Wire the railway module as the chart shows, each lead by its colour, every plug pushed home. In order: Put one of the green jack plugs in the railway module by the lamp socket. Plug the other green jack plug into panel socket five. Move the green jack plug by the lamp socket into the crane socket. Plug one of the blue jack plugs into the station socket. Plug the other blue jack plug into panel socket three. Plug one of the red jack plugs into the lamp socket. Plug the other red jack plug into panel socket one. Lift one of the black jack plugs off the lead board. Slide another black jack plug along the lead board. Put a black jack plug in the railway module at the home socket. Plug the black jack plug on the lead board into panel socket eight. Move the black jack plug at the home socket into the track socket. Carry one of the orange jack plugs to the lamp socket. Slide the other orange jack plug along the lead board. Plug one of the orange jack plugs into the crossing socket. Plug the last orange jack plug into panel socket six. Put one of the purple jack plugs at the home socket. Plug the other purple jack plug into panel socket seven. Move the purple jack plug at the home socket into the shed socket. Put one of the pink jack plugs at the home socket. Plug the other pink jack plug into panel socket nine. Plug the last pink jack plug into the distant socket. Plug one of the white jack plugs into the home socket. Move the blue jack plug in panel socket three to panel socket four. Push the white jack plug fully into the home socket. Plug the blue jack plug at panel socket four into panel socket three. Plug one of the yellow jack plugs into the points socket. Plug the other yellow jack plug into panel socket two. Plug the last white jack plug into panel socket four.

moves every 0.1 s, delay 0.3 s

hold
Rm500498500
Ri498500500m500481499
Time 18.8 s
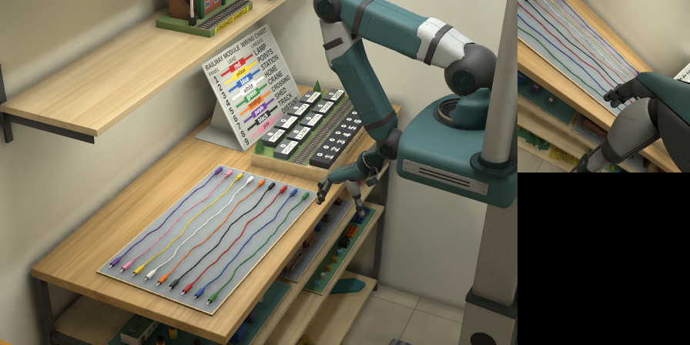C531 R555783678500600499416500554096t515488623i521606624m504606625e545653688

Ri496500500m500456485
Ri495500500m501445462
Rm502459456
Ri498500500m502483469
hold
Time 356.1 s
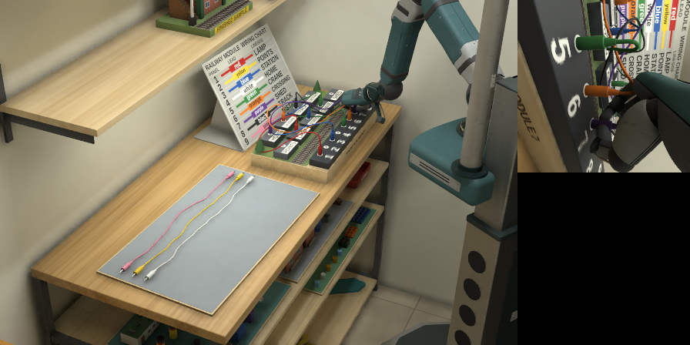C531 R583798842516574565406492532000t516535606i518556609m506545562e616674779

hold
R501507500
R500505500
R500503500
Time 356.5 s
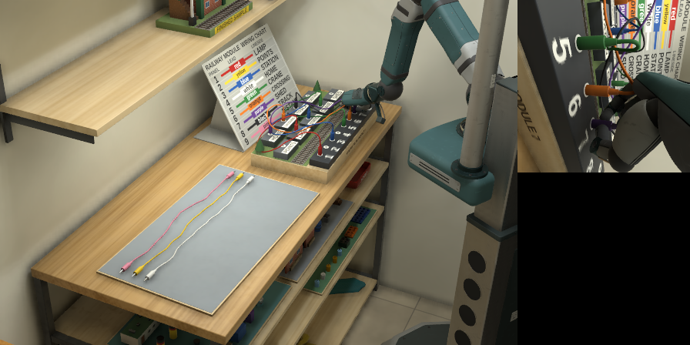C531 R583798842516574566406492532000t516535606i518556609m506545562e616675780

hold
hold
R501502500
Rt503514492i503487490m500499503
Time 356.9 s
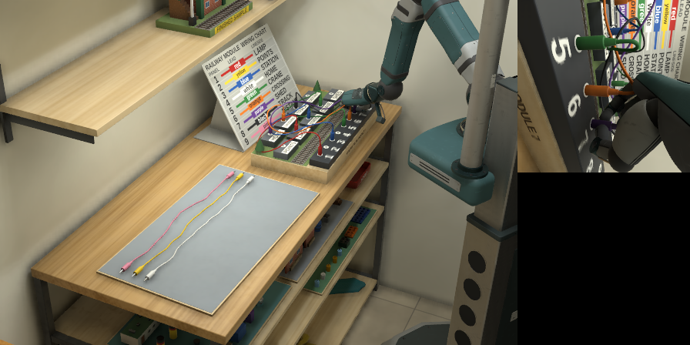C531 R583798842516574565406492532000t516535606i518556609m506545562e616674779

R500501500t502503497i501499496m500498507
R500499499t501495502i499508499m500500508
R499494496500499500500t501493503i499509500m500500508
R497488492t500492503i498509501m500500507
R496483489500498500500t500497499i499503500
R496480486500497499500
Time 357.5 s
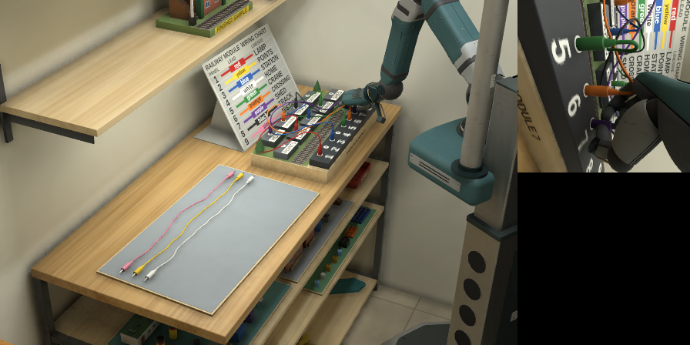C531 R583797841516574565405493532007t517532607i518562608m506544571e616673778

R494471481500496499500i500499500
R492462477499496501500
R488458475497498504500
R483458477494501507500
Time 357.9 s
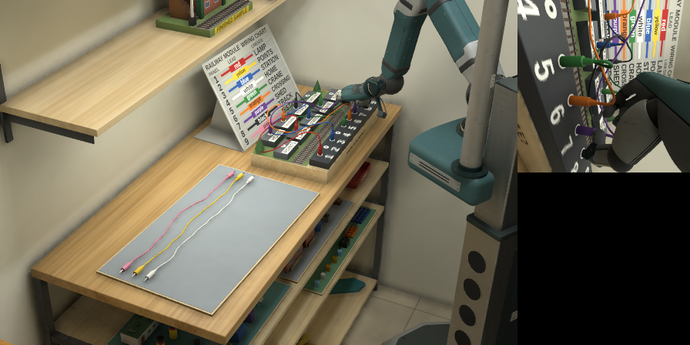C531 R581788835514574566404493528011t517528606i517566608m506543575e618665771

R476463481489506513500
R471469486484511518500
R468478489481513521500
R467485491481514521500
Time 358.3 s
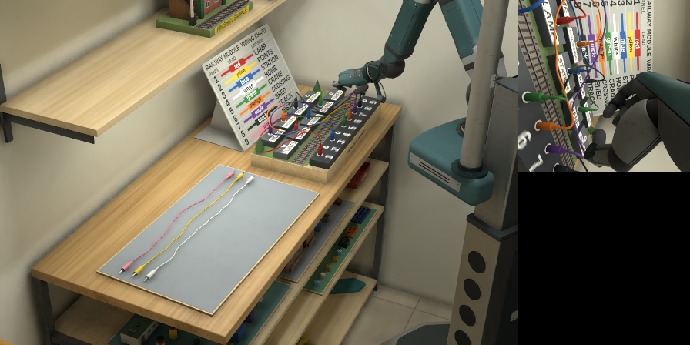C531 R572770825505582557407483532011t517528606i517565608m506543575e624654756

R468492490480514520500
R468496490480515520500
R468499490480515520500
R468501490480515520500
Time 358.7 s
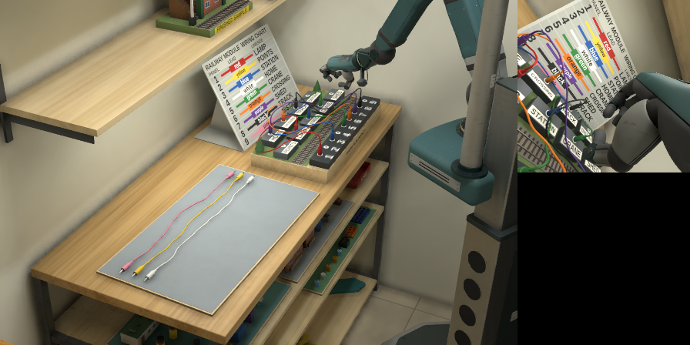C531 R558765820488594533423470557011t517528606i517565608m506543575e624652752

R468502490480515519500
R468503490479515519500
R468506490479515518500
R468510490479515518500
